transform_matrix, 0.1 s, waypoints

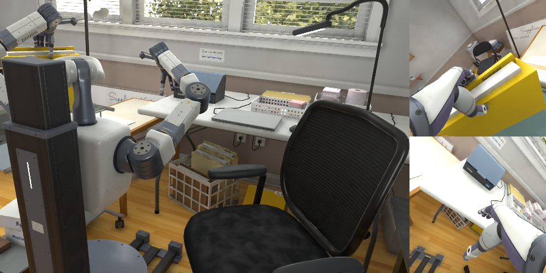R 621 13 874, 0 0 -100, 100 0 0, 96, tips 15 -12 123, 21 106 124, 4 106 125, -13 107 122, -28 104 102. L 371 497 1030, 11 22 -97, -44 -86 -25, 59, tips 15 -11 124, 21 -85 126, 4 -84 126, -13 -84 122, -27 -89 109. Base. Camera -710 -743 1221, 87 36 -35, 40 -92 5
right matrix: 0.001 1.000 -0.001 0.621 1.000 -0.001 0.000 0.013 0.000 -0.001 -1.000 0.874; gripper: 0.096; thumb: 0.015 -0.012 0.123; index: 0.021 0.106 0.124; middle: 0.004 0.106 0.125; ring: -0.013 0.107 0.122; little: -0.028 0.104 0.102
left matrix: 0.890 -0.442 0.113 0.371 -0.456 -0.862 0.223 0.497 -0.001 -0.250 -0.968 1.030; gripper: 0.059; thumb: 0.015 -0.011 0.124; index: 0.021 -0.085 0.126; middle: 0.004 -0.084 0.126; ring: -0.013 -0.084 0.122; little: -0.027 -0.089 0.109
base: 0.000 0.000 0.000

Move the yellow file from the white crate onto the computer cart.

right matrix: 0.001 1.000 0.000 0.621 1.000 -0.001 0.000 0.012 0.000 0.000 -1.000 0.874
left matrix: 0.891 -0.438 0.123 0.373 -0.455 -0.859 0.236 0.501 0.002 -0.266 -0.964 1.030; gripper: 0.082; thumb: 0.015 0.006 0.123; index: 0.021 -0.102 0.124; middle: 0.004 -0.101 0.125; ring: -0.013 -0.100 0.122; little: -0.027 -0.100 0.105
